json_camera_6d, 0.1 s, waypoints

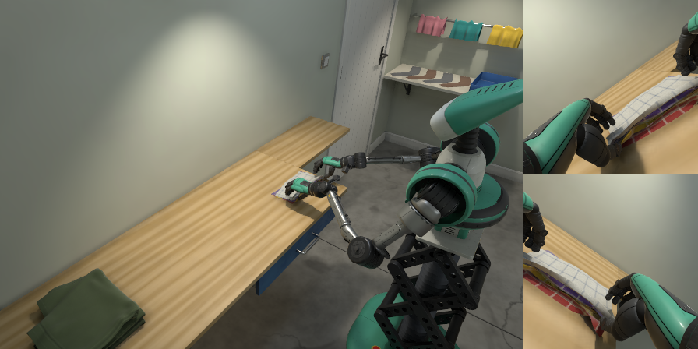R 282 2 1839, -40 65 64, -73 -65 21, 31, tips 15 24 124, 22 69 126, 4 71 125, -13 69 122, -28 71 110. L 155 89 1709, -27 56 78, 67 69 -27, 32, tips 15 -23 124, 21 -71 125, 4 -71 125, -13 -69 121, -28 -70 110. Base. Camera 1924, 1 -83 -56
{"right": {"position": [0.282, 0.002, 1.839], "rotation": [-0.555, 0.383, -0.738, -0.727, -0.654, 0.208], "gripper": 0.031, "thumb": [0.015, 0.024, 0.124], "index": [0.022, 0.069, 0.126], "middle": [0.004, 0.071, 0.125], "ring": [-0.013, 0.069, 0.122], "little": [-0.028, 0.071, 0.110]}, "left": {"position": [0.155, 0.089, 1.709], "rotation": [0.692, -0.455, 0.560, 0.671, 0.691, -0.268], "gripper": 0.032, "thumb": [0.015, -0.023, 0.124], "index": [0.021, -0.071, 0.125], "middle": [0.004, -0.071, 0.125], "ring": [-0.013, -0.069, 0.121], "little": [-0.028, -0.070, 0.110]}, "base": [0.000, 0.000, 0.000]}

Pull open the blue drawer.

{"right": {"position": [0.284, 0.002, 1.837], "rotation": [-0.557, 0.388, -0.734, -0.732, -0.647, 0.213], "gripper": 0.037, "thumb": [0.015, 0.022, 0.124], "index": [0.022, 0.072, 0.125], "middle": [0.004, 0.072, 0.125], "ring": [-0.012, 0.073, 0.121], "little": [-0.028, 0.074, 0.109]}, "left": {"position": [0.157, 0.089, 1.707], "rotation": [0.692, -0.456, 0.560, 0.674, 0.686, -0.274], "gripper": 0.037, "thumb": [0.015, -0.021, 0.124], "index": [0.021, -0.072, 0.125], "middle": [0.004, -0.072, 0.125], "ring": [-0.013, -0.073, 0.121], "little": [-0.027, -0.075, 0.109]}, "base": [0.000, 0.000, 0.000]}
